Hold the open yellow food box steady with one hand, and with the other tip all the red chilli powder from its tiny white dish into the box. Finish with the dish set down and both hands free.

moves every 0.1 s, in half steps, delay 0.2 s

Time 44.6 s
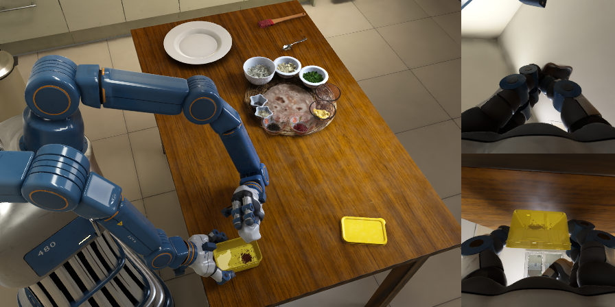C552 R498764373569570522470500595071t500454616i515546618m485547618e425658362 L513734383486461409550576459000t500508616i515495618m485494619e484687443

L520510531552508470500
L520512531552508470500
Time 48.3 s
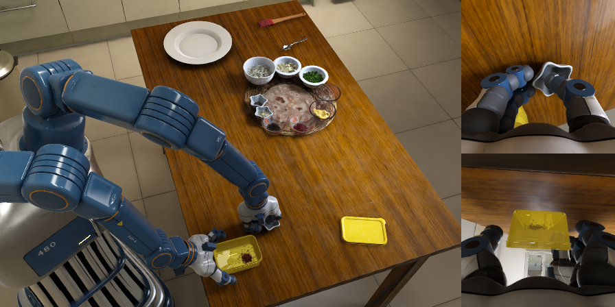C552 R498764373569570522470500595099t500438616i515560618m485560618e425658362 L525765402519598504597481517012t500520616i515485616m485485615e473647390

hold
hold
hold
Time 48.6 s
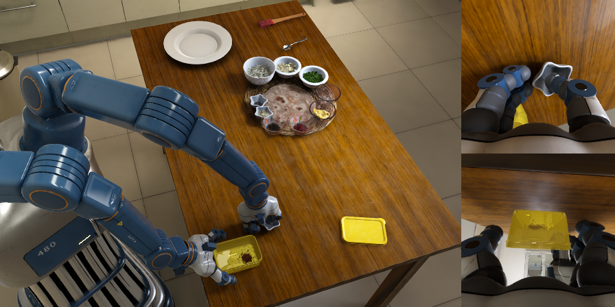C552 R498764373569570522470500595099t500438616i515560618m485560618e425658362 L525765402519598504597481517017t500521615i515481616m485481616e473647390

hold
R498496500 L500498500
R496490499 L500494500
R492480499 L500484500
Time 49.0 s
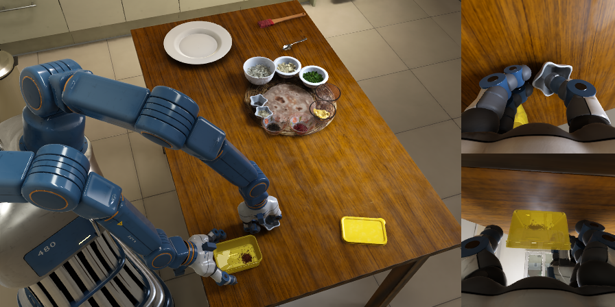C552 R498764373569570522470500595099t500438616i515560618m485560618e425658362 L525765402519598504597481517016t500521615i515482617m485481617e473647390

R484470496 L500472502
R480462495 L496460501t500506500i500493500m500494500
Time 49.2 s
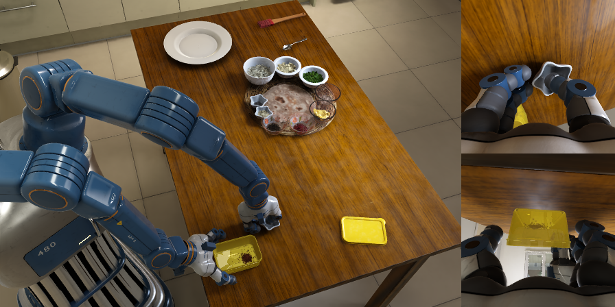C552 R498764373569570522470500595099t500438616i515560618m485560618e425657362 L525765402519598504597481517016t500521615i515482617m485481617e473647390

R480460495 L492448501m500493500
R483458494 L488444502
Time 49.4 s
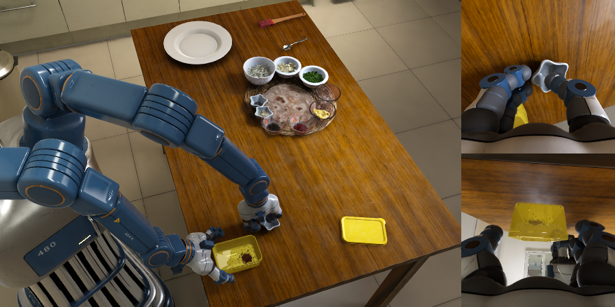C552 R496760372569570522470500595099t500438616i515560618m485560618e424653362 L525762402519598504597481517016t500521615i515482617m485481617e472645389

R481458494 L481444504
R480460495 L481452506e475460493
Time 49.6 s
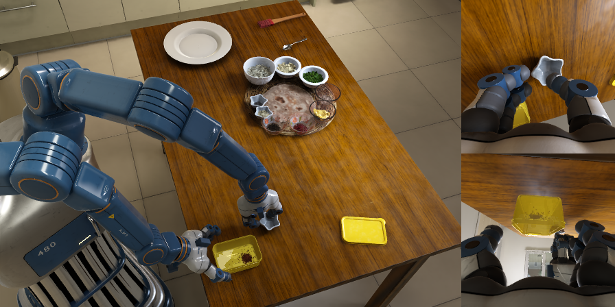C552 R494756372569569522470500595099t500438616i515560618m485560618e423648362 L524756402519598503597481517023t500524615i515478617m485478617e470640389

R482460496 L485466504e479476487
R486466496 L490482503e487488490
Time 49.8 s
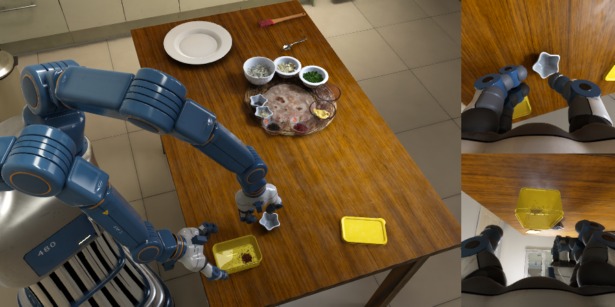C552 R492751371569569522470500595099t500438616i515560618m485560618e422643362 L522750402519598503597481517028t500526615i515476617m485475617e467634389

R490478497 L496492501
R494488499
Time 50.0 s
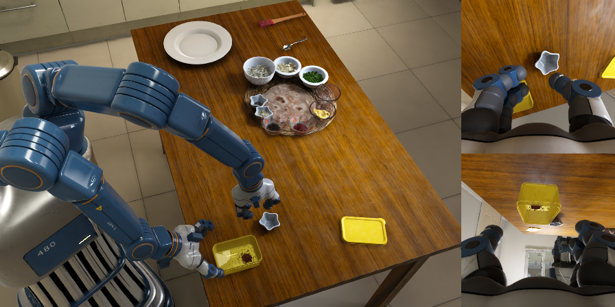C552 R490747370569569522470500595099t500438616i515560618m485560618e420638361 L521746403519598503597481517029t500526615i515475617m485475617e465631388

hold
hold
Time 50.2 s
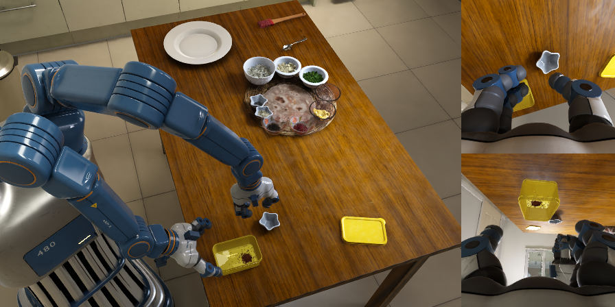C552 R489744370569570522470500595099t500438616i515560618m485560618e419636361 L520745403519598503597481516029t500526616i515475617m485474617e464631387

hold
hold
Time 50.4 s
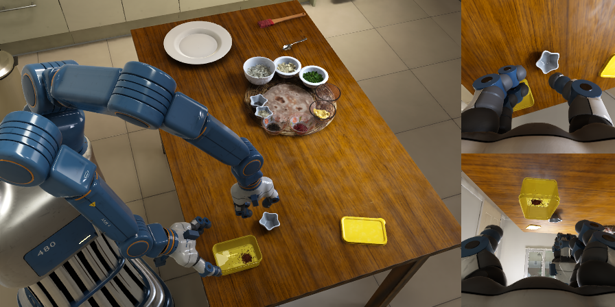C552 R489743370569569522470500595099t500438616i515560618m485560618e419635361 L520745403519598503597481517029t500526616i515475617m485474617e464631387

hold
hold
